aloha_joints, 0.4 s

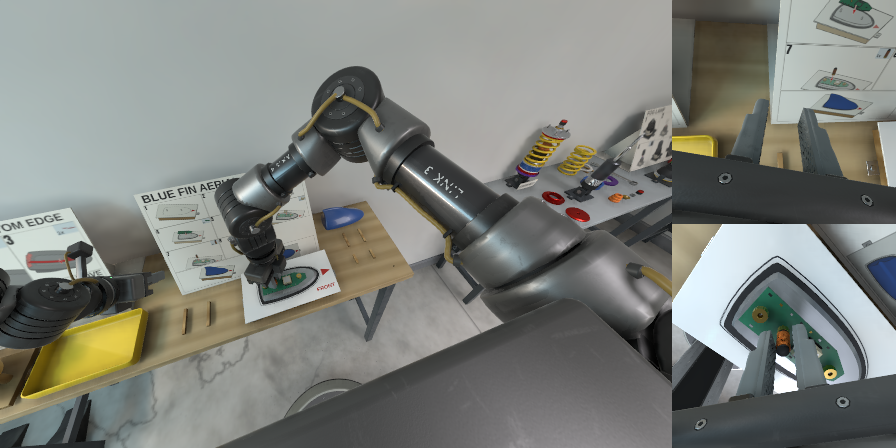R joints 103 -11 -123 93 -54 11 -43, 453 40 71, 0 0 -100, 84 -54 0, 17. L joints 103 60 -122 133 -41 -43 -46, 512 308 147, 65 -14 -74, -21 -98 0, 28. Torso joints 786. Base. Camera 124 -25 630, 63 -22 -75, -32 -95 0
[1.792, 1.045, -2.131, 2.322, -0.713, -0.747, -0.803, 0.26, 1.792, -0.201, -2.153, 1.617, -0.935, 0.194, -0.757, 0.16, 0.786, 0.000, 0.000, 0.000]

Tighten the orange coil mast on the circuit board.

[1.792, 1.044, -2.131, 2.321, -0.713, -0.747, -0.803, 0.26, 1.791, -0.201, -2.149, 1.617, -0.943, 0.192, -1.682, 0.16, 0.786, 0.000, 0.000, 0.000]
